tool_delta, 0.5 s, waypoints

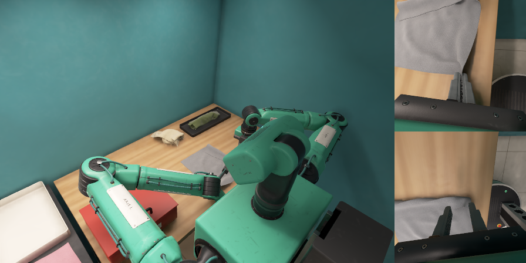R 252 749 830, 0 100 1, 80 0 -59, 33. L 106 815 648, 18 80 58, 65 34 -68, 2. Base. Camera 841, 2 61 79, 100 -3 0

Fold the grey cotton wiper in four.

R479470500500500458503 L500500500500500500501 B500500500
